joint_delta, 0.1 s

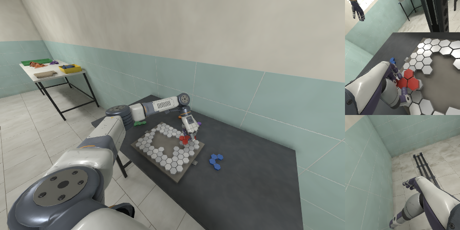R joints 52 120 -35 139 -108 84 -14, 369 -506 289, 77 -7 -64, -35 -87 -33, 96, tips 15 -12 123, 21 106 124, 4 106 125, -13 107 122, -28 104 102. L joints 72 49 -73 75 115 -89 -90, 543 261 54, 1 0 -100, 41 91 0, 15, tips 18 -26 107, 18 -66 108, 6 -45 62, -10 -43 56, -22 -42 51. Torso joints 662. Base. Head 37 35. Camera 120 53 550, 65 49 -58, 60 -80 0

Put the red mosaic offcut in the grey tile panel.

R500500499500500500500500 L514519481464504416371485t500490496i502511495m500500500r500501500l501501500 B500500500
